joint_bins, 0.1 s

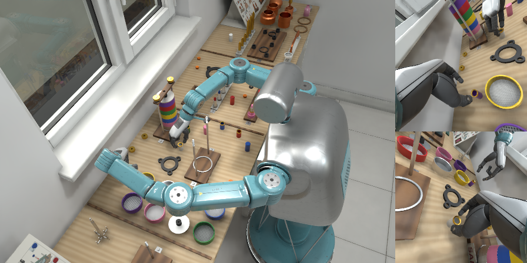R joints 110 15 -87 89 80 -57 18, 578 68 45, 0 0 -100, 50 86 0, 18, tips 15 24 124, 16 70 125, 6 44 74. L joints 113 39 -82 48 114 -76 -52, 705 295 93, 0 0 -100, -50 87 0, 25, tips 15 -19 124, 15 -74 125, 6 -44 74. Torso joints 109. Base. Camera 79 818 1177, 31 -57 -76, -91 -42 -5

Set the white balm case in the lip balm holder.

127 128 128 128 127 128 129 43 129 130 128 129 125 128 128 128 128 128 128 128 129 128 128 128 65 128 128 128 128 128 128 128 128 128 128 128 128 128
